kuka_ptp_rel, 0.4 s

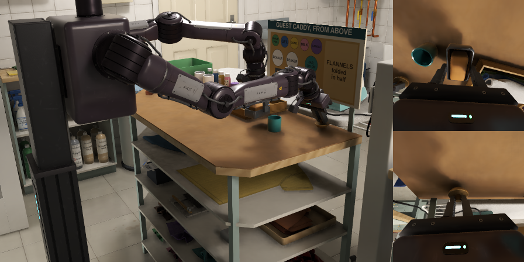R joints 56 -6 -2 38 -2 -59 -3, 811 -133 42, 56 10 -82, -18 98 0, 15. L joints 96 -6 -113 33 -76 16 144, 664 44 69, 14 3 -99, -20 98 0, 56. Torso joints 718. Base. Camera -238 -1180 528, 43 84 -34, 88 -47 -4

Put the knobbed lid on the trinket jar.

R: PTP_REL {A1 -2.07, A2 -0.21, A3 -0.43, A4 6.88, A5 0.13, A6 -4.83, A7 0.25}
R: GRIP(12.5)
L: PTP_REL {A1 4.57, A2 7.08, A3 1.02, A4 11.43, A5 -0.34, A6 -0.03, A7 -0.03}
L: GRIP(52.8)
SET_torso({t1 1.2})
